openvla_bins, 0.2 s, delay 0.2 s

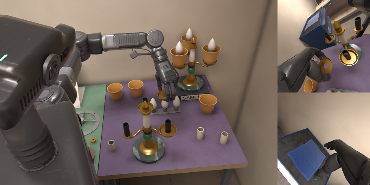R 331 280 91, 8 78 63, 93 -29 24, 96, tips 15 -12 123, 21 106 124, 4 106 125, -13 107 122, -28 104 102. L 107 4 946, 8 78 62, -42 -54 73, 60, tips 15 -9 125, 24 -83 125, 6 -84 125, -10 -42 56, -22 -41 51. Base. Camera 811, -8 -78 -62

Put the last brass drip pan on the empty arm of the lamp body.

127 128 128 128 128 128 255 128 128 128 128 128 128 128 128 128 128 128 128 128 128 128 96 123 108 129 141 138 119 128 128 128 128 128 128 128 128 128 128 128 128 128 128 128 128 128 128
